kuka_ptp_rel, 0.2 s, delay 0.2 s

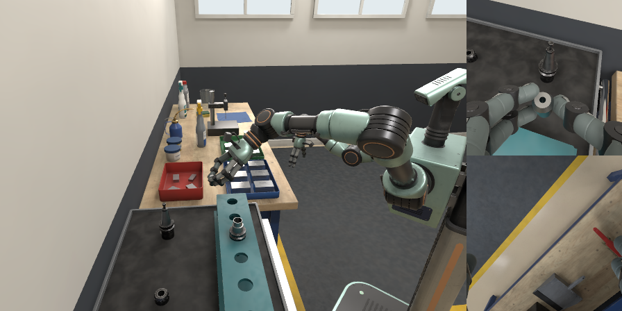R joints 57 0 58 0 -116 -90, 656 -238 842, 0 0 -100, 0 100 0, 126, tips 0 -75 146, 12 74 147, -12 74 147. L joints -7 139 99 -94 63 -4, 536 592 1150, 38 67 -64, 87 -49 1, 11, tips 0 15 145, 12 -13 147, -12 -14 147. Torso joints 567. Camera 14 1132 1594, 57 -69 -44, -77 -64 0

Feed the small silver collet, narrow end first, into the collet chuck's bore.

R: PTP_REL {A1 0.01, A2 0.03, A3 -0.05, A4 0.04, A5 0.04, A6 -0.01}
L: PTP_REL {A1 3.94, A2 -5.24, A3 1.18, A4 -4.18, A5 10.16, A6 2.93}
L: GRIP(0.0)
